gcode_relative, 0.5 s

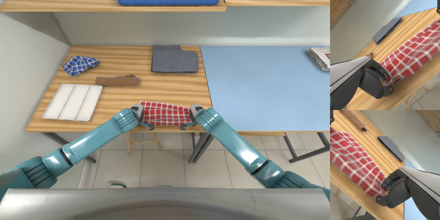R 460 -135 809, 2 0 -100, 100 0 2, 27, tips 15 26 125, 21 67 126, 4 68 125. L 460 118 810, 3 0 -100, -100 0 -3, 26, tips 15 -26 124, 21 -68 126, 4 -67 125. Base. Head 0 57. Camera 110 0 1442, 54 0 -84, 0 -100 0

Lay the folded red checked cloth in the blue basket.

T1 G91 G1 X4.7 Y0.2 Z25.6 A-0.4 B0.5 C-0.7 S26.5
T2 G91 G1 X11.5 Y0.0 Z29.2 A0.5 B0.5 C0.0 S26.5
